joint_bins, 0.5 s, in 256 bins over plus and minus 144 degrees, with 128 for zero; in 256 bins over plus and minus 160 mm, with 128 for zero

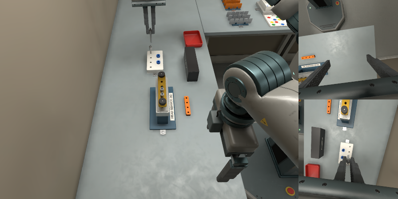R joints 122 36 -116 78 -64 90 -54, 678 -291 224, 0 1 -100, 100 0 0, 13. L joints 125 51 -100 113 117 -97 62, 504 273 247, 0 0 -100, 0 100 0, 128. Torso joints 551. Base. Camera 647 477 729, 5 -61 -79, -100 -1 -5

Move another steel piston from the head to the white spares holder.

122 132 126 130 124 121 127 1 128 128 128 128 128 128 128 255 128 128 128 128
